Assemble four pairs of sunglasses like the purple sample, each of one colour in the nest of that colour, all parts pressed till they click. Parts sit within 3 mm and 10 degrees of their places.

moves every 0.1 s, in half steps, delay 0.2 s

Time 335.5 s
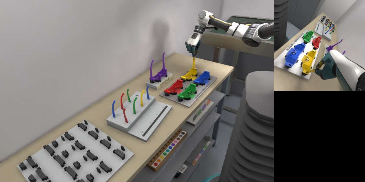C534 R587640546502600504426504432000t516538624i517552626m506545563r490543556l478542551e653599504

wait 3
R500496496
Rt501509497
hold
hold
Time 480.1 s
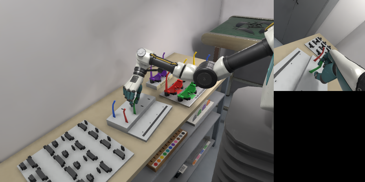C534 R488650443487597480447476418013t515527624i515566625m506544574r490540566l478539560e569609430

R499496495t501504500i500497500
R496496495
hold
Rt500503500i500497500
hold
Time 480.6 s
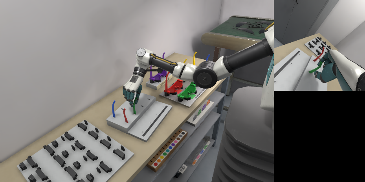C534 R487650443487597480447476418009t515530624i516564625m506544574r490540566l478539560e569609430

Rt500503500i500497500
Rt500503500i500497500
Ri500497500
Rt499503500i500496500
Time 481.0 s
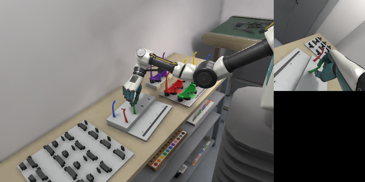C534 R487650443487597480447476418004t515533624i516561625m506544574r490540566l478539560e569609430

Rt499503500i500496500
Ri500496500
Rt500503500i500496500
Rt500503500i500496500
